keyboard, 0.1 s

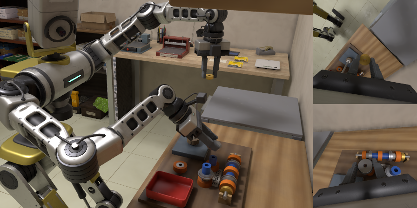R 181 450 728, 76 64 -8, -10 0 -100, 44. L 196 319 971, 0 100 0, 99 0 14, 29. Base. Camera 554, 1 41 91, 100 -2 0

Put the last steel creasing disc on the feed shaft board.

R> f8 s1 x10 L> x29
